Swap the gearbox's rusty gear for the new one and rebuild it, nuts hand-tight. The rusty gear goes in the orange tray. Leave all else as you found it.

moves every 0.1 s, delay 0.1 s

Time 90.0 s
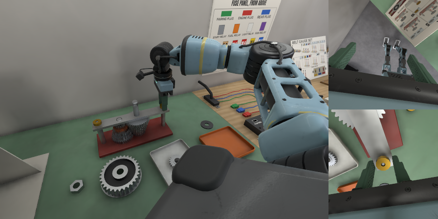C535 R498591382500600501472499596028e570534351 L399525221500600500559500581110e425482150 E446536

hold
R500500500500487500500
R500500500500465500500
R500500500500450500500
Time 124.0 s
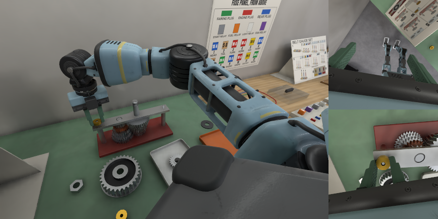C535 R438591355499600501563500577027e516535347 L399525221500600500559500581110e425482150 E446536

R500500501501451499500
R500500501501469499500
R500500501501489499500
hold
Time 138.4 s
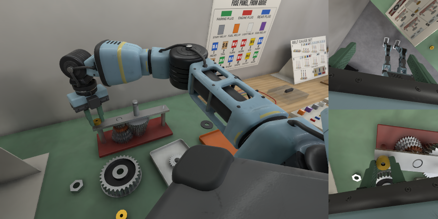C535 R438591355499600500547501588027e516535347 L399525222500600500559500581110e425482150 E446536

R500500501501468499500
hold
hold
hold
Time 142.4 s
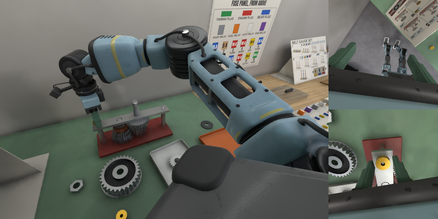C535 R438591355499600501447499585039e515526345 L399525221500600500559500581110e425482150 E446536

R500500500500500500461
hold
hold
hold
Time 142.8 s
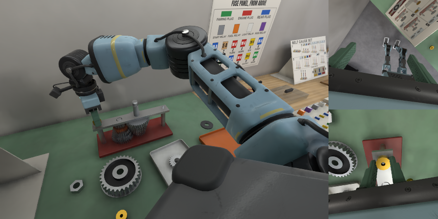C535 R438591355500600501447499585027e515526345 L399525221500600500559500581110e425482150 E446536

R500500500500487500500
R500500500500465499500e500501500
R500500500500450499500
R500500500500446499500
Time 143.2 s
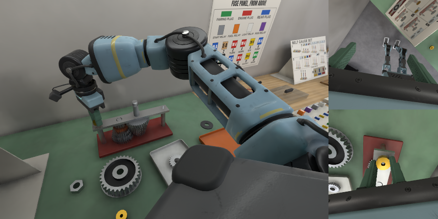C535 R438591355499600501410499544027e515527345 L399525222500600500559500581110e425482150 E446536

R500500500500446499500
R500500500500446499500
R500500500500445499500
R500500500500445499500e498501500
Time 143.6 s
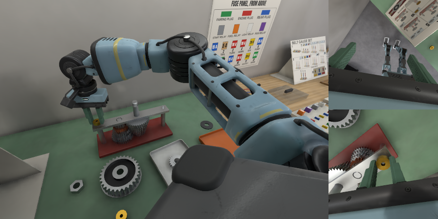C535 R438591355499600501404499473027e516530346 L399525222500600500559500581110e425482150 E446536

R501500500501445498500
R501500500501445498500
R501500500500445498500
R501500500500446499500
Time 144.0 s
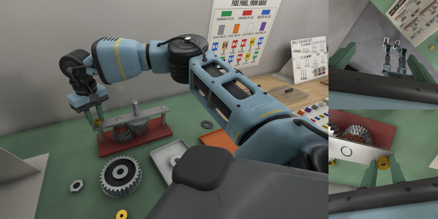C535 R438591355499600501465500406027e516531346 L399525221500600500559500581110e425482150 E446536

R501500500501446499500
R501500500501445499500
R501500500501445499500e498500500
R501500500501445499500
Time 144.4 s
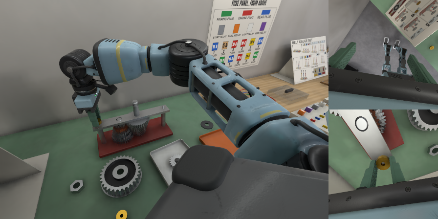C535 R438591355499600500536501407027e516532347 L399525221500600500559500581110e425482150 E446536

R501500501501445499500
R501500501501445499500
R501500501501446499500
R501500501501445499500
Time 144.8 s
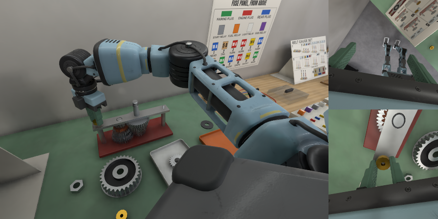C535 R438591355499600500596501473027e516534347 L399525221500600500559500581110e425482150 E446536

R501500501501445499500e499500500
R500500501501445499500
R500500501501445499500
R500500501501446499500
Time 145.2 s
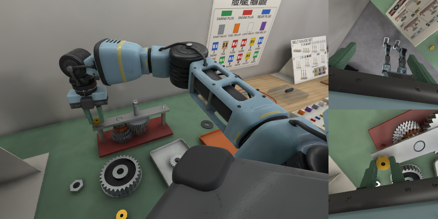C535 R438590355499600500584501554027e516535347 L399524221500600500559500581110e425482150 E446536

R500500501501445499500
R500500501501445499500e498498499
R500500501501458499500
R500500501501480499500
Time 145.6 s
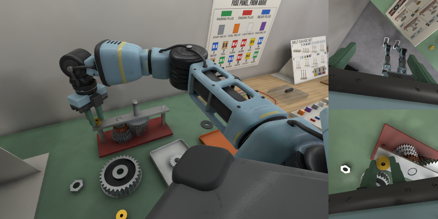C535 R438591355499600500535500594027e516536347 L399525222500600500559500581110e425482150 E446536

hold
hold
R500500501501500500512
hold
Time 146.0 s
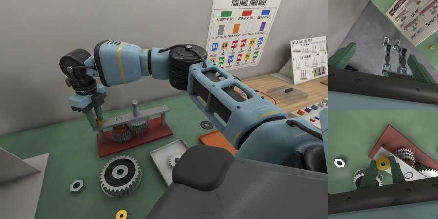C535 R438591355499600500530500595034e516536347 L399525221500600500559500581110e425482150 E446536

hold
hold
hold
hold
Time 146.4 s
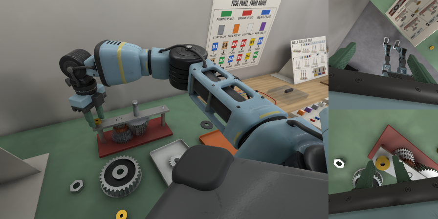C535 R438591355499600501530500595039e516536347 L399525221500600500559500581110e425482150 E446536

R500500500500504500500
R500500500500523500500
R500500499500543500500
R500500499500552500500
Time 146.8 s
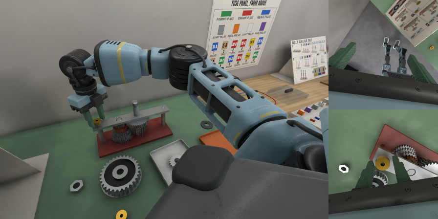C535 R438591355500600501568500573039e516535347 L399525221500600500559500581110e425482150 E446536

R500500500500553501500
R500500500500554501500
R500500500500554501500e500494499
R500500500500554501500
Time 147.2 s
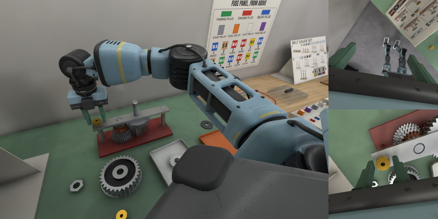C535 R438591355500600501599500511039e516535347 L399525222500600500559500581110e425482150 E446536

R500500500500554501500
R500501500500554500500
R500500501500553500500
R500500500500554501500
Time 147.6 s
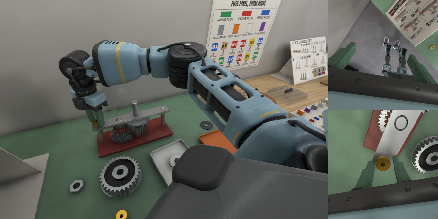C535 R438591355500600501576501435039e515534347 L399526222500600500559500581110e425482150 E446536

R500500500500554501500e501494499
R500500500500554501500
R500500500500554501500
R500500500500553501500
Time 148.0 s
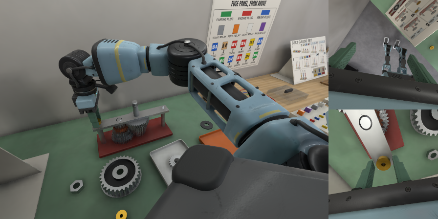C535 R438591355499600501494501400039e516532347 L399525222500600500559500581110e425482150 E446536

R500500500500553501500
R500500500500554500500e499494498
R500500500500554500500
R500499500500554501500
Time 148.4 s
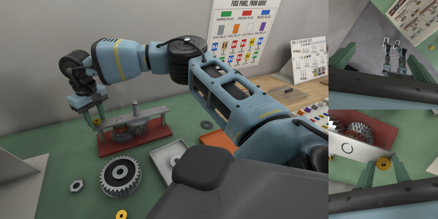C535 R438591355500600501423501436039e515530346 L399525221500600500559500581110e425482150 E446536

R500499500500554501500
R500500500500554501500
R500500500500554501500e499493498 Le500501500
R500500500500554500500
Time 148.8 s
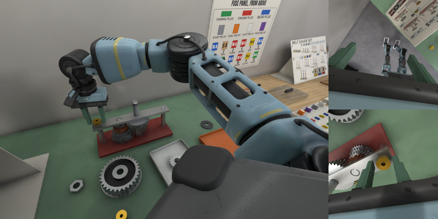C535 R439590355499600501401499513039e516528345 L399525221500600500559500581110e425482149 E446536

R500500500500550500500
R500500500500531501500
R500500500
hold
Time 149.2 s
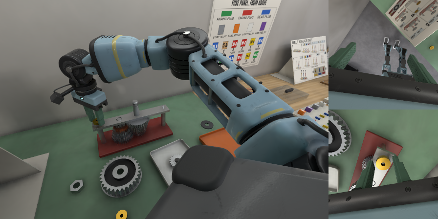C535 R439590355499600501413499549039e515527345 L399525221500600500559500581110e425482150 E446536

R500500500500500499461
hold
hold
hold
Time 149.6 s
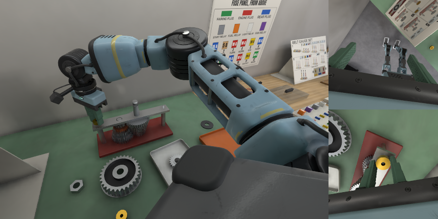C535 R438590355500600501413499549028e515527345 L399525221500600500559500581110e425482150 E446536

R500500500500496500500
R500500500500477500500
R500500500500457500500
R500500500500448499500
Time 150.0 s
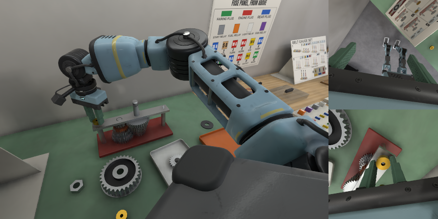C535 R438590355499600501400499507028e516528345 L399525221500600500559500581110e425482149 E446536

R500500500500446499500e499501500
R500500500500447499500
R500500500500446499500
R501500500500446499500
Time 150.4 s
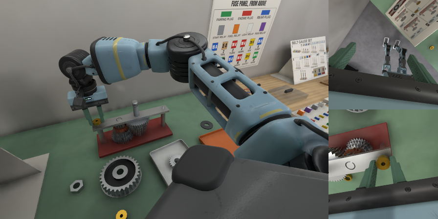C535 R438591355499600501420500440028e516530346 L399525222500600500559500581110e425482150 E446536

R501500500500446499500
R501500500500446498500
R501500500501447498500
R501500500501446499500
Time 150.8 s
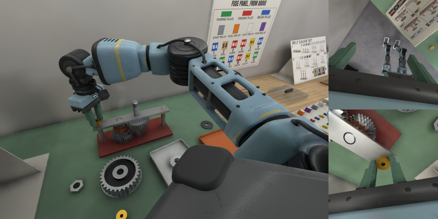C535 R438591355500600501499501400028e516532347 L399525222500600500559500581110e425482150 E446536

R501500500500446499500e501500500
R500500500500446499500
R500500500500446499500
R500500500500446499500
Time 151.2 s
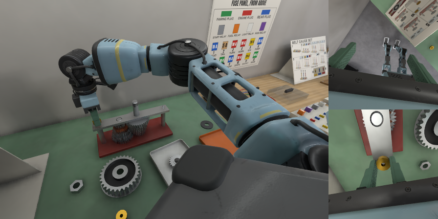C535 R438590355500600501565501424027e516533347 L399525221500600500559500581110e425482150 E446536

R500500500500446499500
R500500500500446499500
R500500500500446499500
R500500500500446499500e500501500
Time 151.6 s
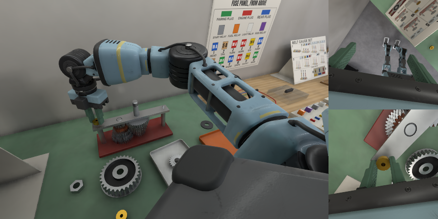C535 R438590355499600501600501496027e516535347 L399525221500600500559500581110e425482150 E446536

R500500500500446499500
R500500499501446499500
R500500500501446499500
R500500500500446499500e500501500
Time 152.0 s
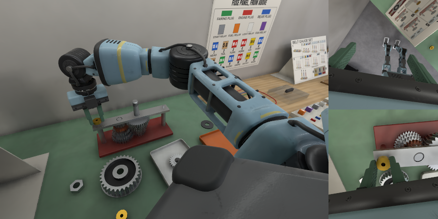C535 R438590355499600501571499570027e516535347 L399524221500600500559500581110e425482149 E446536

R500500500500450499500
R501498500500469499500
R501497500500489500500
hold
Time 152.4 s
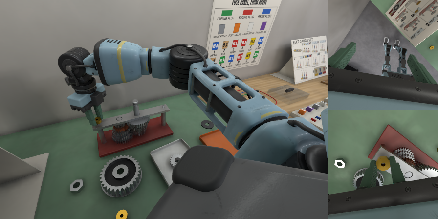C535 R439589355499600501530499595027e517535347 L399524221500600500559500581110e425482149 E446536

hold
R500499500
hold
R500498500
R500493500
R501487498
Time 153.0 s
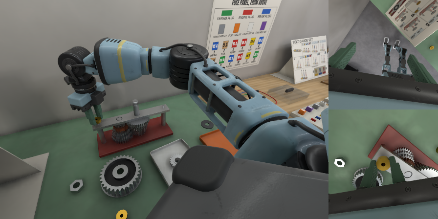C535 R439588355499600501530499595027e516535347 L399524221500600500559500581110e425482149 E446536

R503488486500502500500
R505494473500504500500
R506506462500505500500
R507516455499505500500e506501502
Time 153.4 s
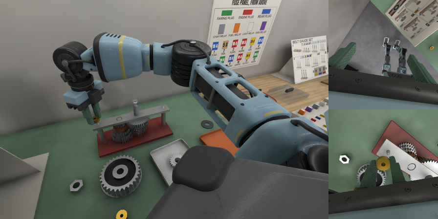C535 R441586344499600502535499594027e519533348 L399524221500600500559500581110e425482149 E446536

R508522453499506500500e502502501
R508523453499506500500
R508525454499505499500
R508523455500505500500
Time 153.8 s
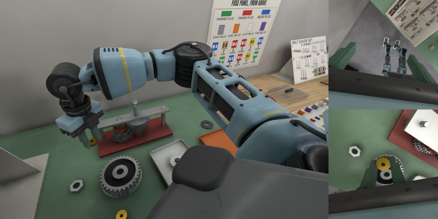C535 R444596324500600501543499590027e518535348 L399525221500600500559500581110e425482150 E446536

R508523455500506500500
R508524454499506500500
R508524453499506500500
R508526453500506500500e481508492
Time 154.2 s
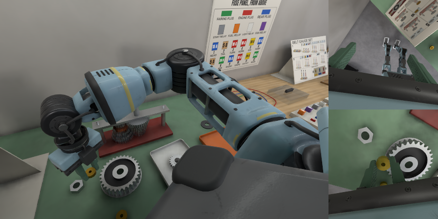C535 R448606306500600501550499587027e512540346 L399525221500600500559500581110e425482150 E446536

R507528461500505500500e481510491
R505530471500503500500e485514493
R502524485499502500500
R501515496
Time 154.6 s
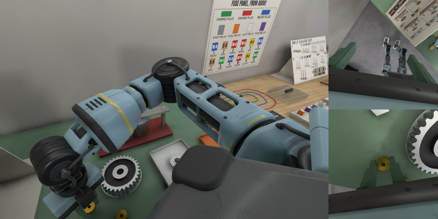C535 R450618291500600501555499583027e505545343 L399525221500600500559500581110e425482150 E446536

R500507500
hold
hold
hold
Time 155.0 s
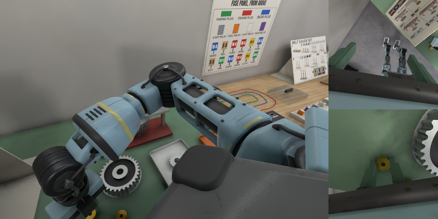C535 R450620291500600501556500583027e505546343 L399525221500600500559500581110e425482150 E446536

R499500500
hold
hold
hold
R500500501500500500515
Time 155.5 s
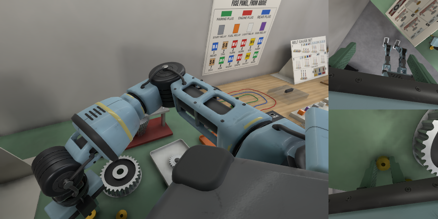C535 R450620291500600501556499583027e505546342 L399525221500600500559500581110e425482150 E446536

hold
hold
R500500500
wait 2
R500494500
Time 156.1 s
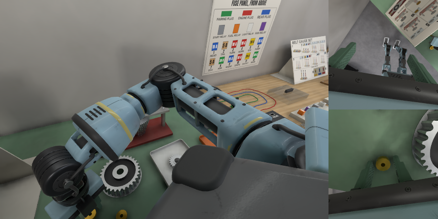C535 R450620291500600501556499583042e505546342 L399525221500600500559500581110e425482150 E446536

R501486502500501500500
R503475509500507501500
R505467518500516500517
R508467532500526500500
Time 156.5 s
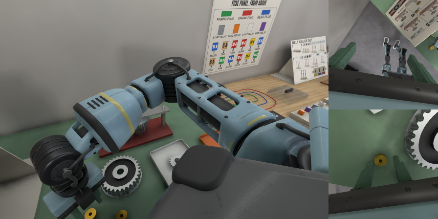C535 R452608297500600501569500572049e509541345 L399525221500600500559500581110e425482150 E446536

R511473543500533500500
R512476548500536500500e537487513
R511476548500537500500e535487510
R511476547500537500500e533490508
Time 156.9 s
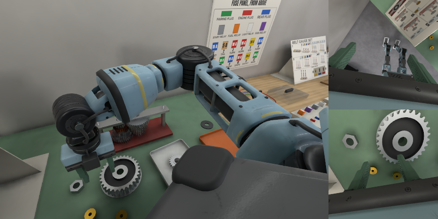C535 R456597318499600501597500525059e525536350 L399525221500600500559500581110e425482150 E446536

R512476546500537500500e531491506
R512477546500537500500
R511476547501537500500
R511477547501536500500
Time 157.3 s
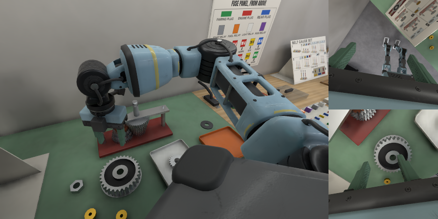C535 R461587338500600501595501469059e537532352 L399525221500600500559500581110e425482150 E446536

R512477546500536500500
R512476548500537500500
R512477549500537500500e509492499
R511482547501537500500e506493499
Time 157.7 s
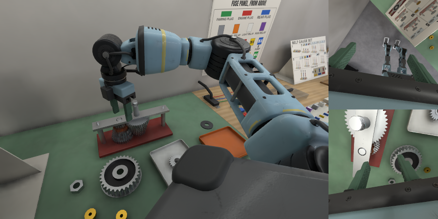C535 R466578357500600500569500427059e543530353 L399525222500600500559500581110e425482150 E446536

R511488542501535500500e504495499
R507495526501521500500
R502498509501507500500
hold
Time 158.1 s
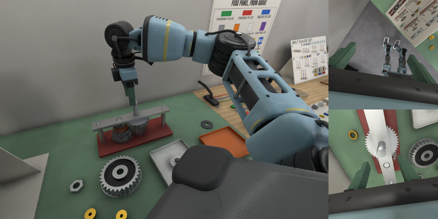C535 R469574369500600501540501408059e544529352 L399525221500600500559500581110e425482149 E446536

R500500499500499500500
hold
hold
R499517500
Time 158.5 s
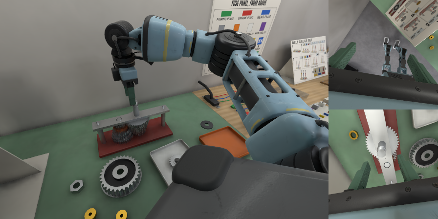C535 R469574369500600501541501409059e544529352 L399525221500600500559500581110e425482150 E446536

R499535499
R500542499500499500500
R500538500
R500530500
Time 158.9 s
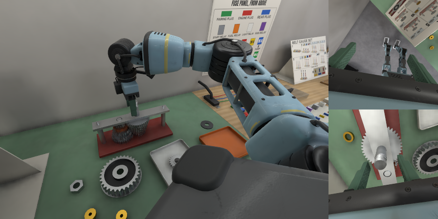C535 R468592368500600501542501409059e545535353 L399525221500600500559500581110e425482149 E446536

R500520500
R500510500
hold
R501500500
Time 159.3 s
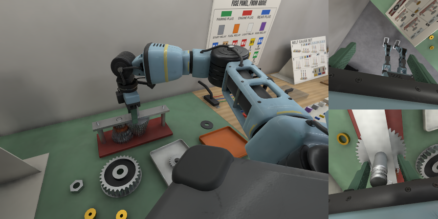C535 R468596368500600501542501409059e545537354 L399525221500600500559500581110e425482150 E446536

R501500500500500500460
R500500500500500500460
R500500500500500500460
R500500499500500500460
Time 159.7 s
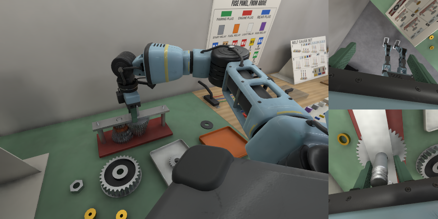C535 R469596369500600501542501409044e545537354 L399525221500600500559500581110e425482149 E446536

R500500499500500500490
R500500499500500500490
R500500499500500500490
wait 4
R500487499e500491499
R500474499
R499466499
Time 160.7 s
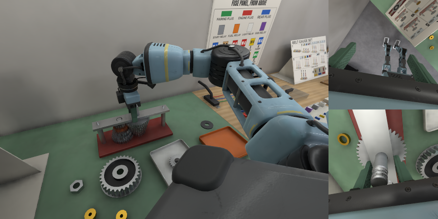C536 R469590368500600501542501409044e546534353 L399525221500600500559500581110e425482149 E446536

R500467499
R500467499
R501469500
R510476509500504500500
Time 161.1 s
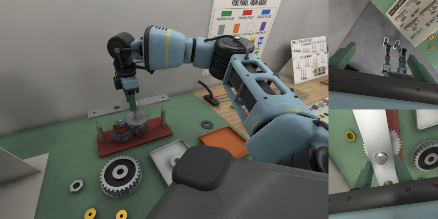C535 R469577368500600501542501409044e545530353 L399525221500600500559500581110e425482149 E446536

R521484519500508500500
R531493528500510500500
R535500532500511500500
R536507533500512500500e523505499
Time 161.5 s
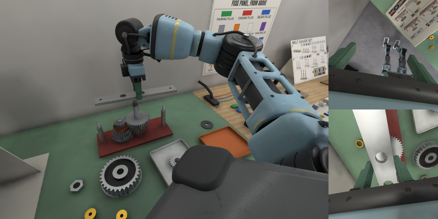C535 R479573378500600501531501405044e553531353 L399525221500600500559500581110e425482149 E446536

R535512532500512500500e521506499
R533518529500511500500e518510500
R531525528500510500500e516511499
R528531526501510500500
